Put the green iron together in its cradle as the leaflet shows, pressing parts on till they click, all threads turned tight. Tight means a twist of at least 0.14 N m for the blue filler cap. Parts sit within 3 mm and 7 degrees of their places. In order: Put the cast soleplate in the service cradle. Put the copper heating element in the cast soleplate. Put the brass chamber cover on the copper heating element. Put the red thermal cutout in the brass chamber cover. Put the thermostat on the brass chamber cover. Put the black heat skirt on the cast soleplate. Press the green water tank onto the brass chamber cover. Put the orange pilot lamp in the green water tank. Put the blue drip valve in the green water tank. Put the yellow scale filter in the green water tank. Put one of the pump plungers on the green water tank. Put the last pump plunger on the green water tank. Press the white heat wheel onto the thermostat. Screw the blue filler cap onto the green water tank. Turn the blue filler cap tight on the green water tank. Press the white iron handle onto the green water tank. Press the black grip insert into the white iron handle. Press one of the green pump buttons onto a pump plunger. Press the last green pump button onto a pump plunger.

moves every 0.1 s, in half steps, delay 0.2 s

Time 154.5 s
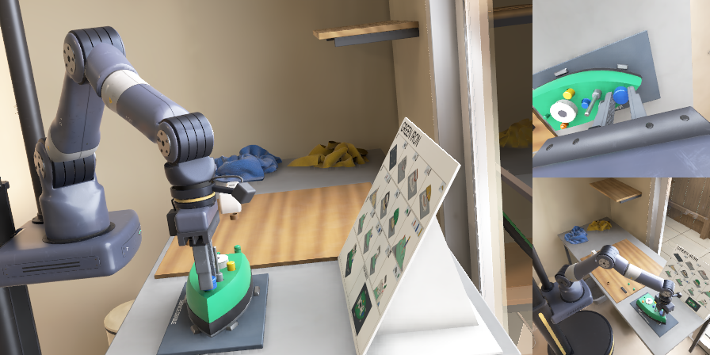C513 R462595504500600499481499402024e418503569

R498502501500608500500
R498502501500608500500
R498502501500608500500
R498502501500612500500
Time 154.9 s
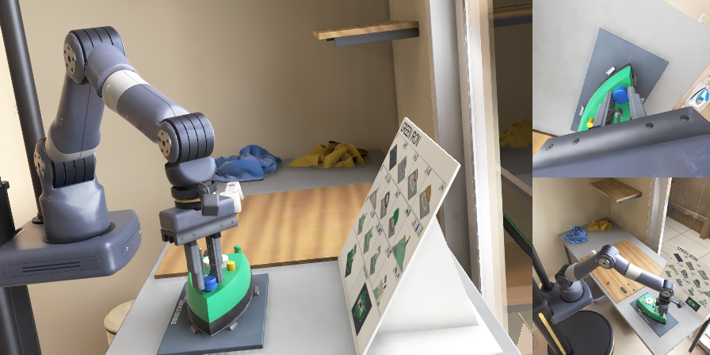C513 R462595504500600499416499446024e418503569

R498502501500610500500
R498502501500606500500
R498502501500608500500
R498502501500610500500
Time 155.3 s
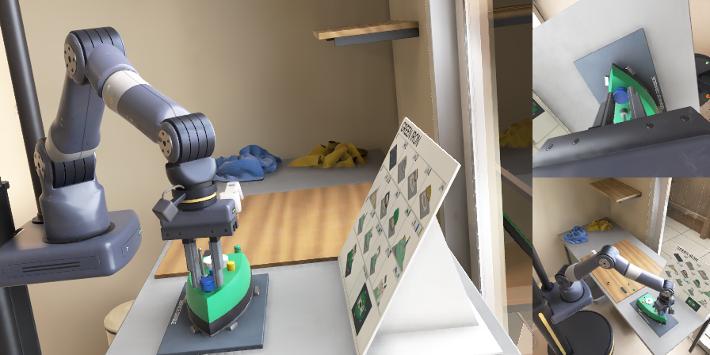C513 R461595504499600499403499525024e418504569

R498502501500610500500
R498502501500610500500
R498502501500610500500
R499502503500608500500
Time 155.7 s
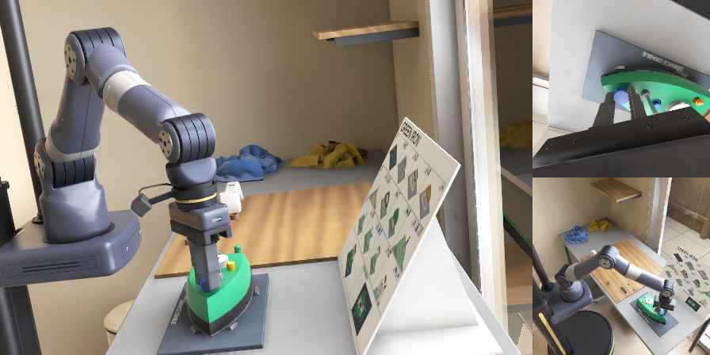C513 R461595504499600499453500588024e419504569

R499502503500610500500
R499502503500610500500
R498502501500602500500
R498502501500564500500
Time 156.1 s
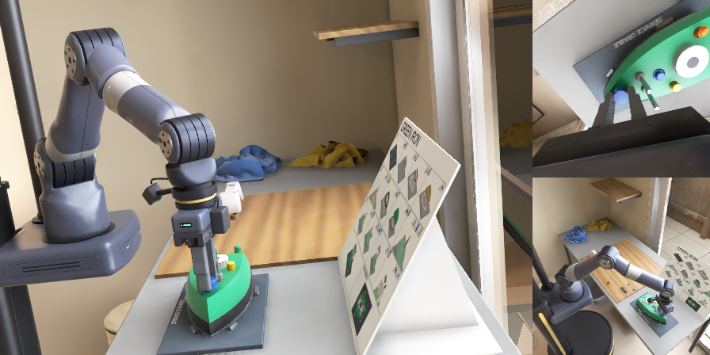C513 R461595504499600500532500595024e419504569

R498502501500524500500
hold
hold
R498500501500500500510
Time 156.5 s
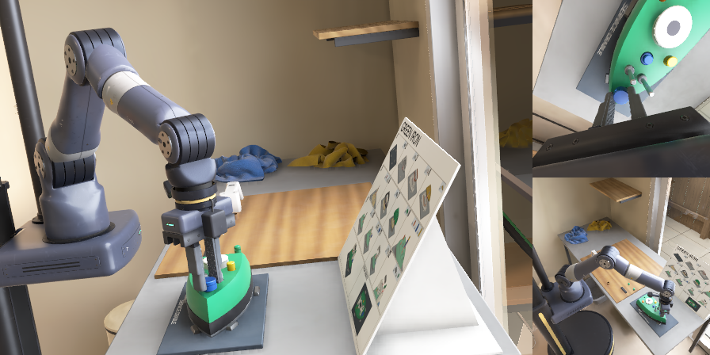C513 R461595504499600500566501575024e419504569

R498498501500492500500
R498498501500454500500
R501498502500412500500
R501498502500392500500
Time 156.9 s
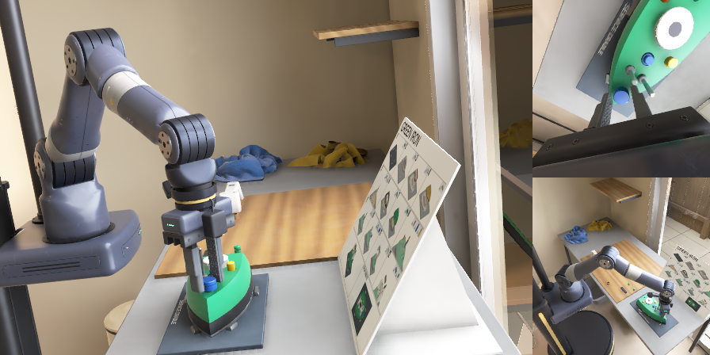C513 R461595504499600500561500579034e418504569

R498498501500392500500
R498498501500392500500
R498498501500390500500
R498498501499392498500
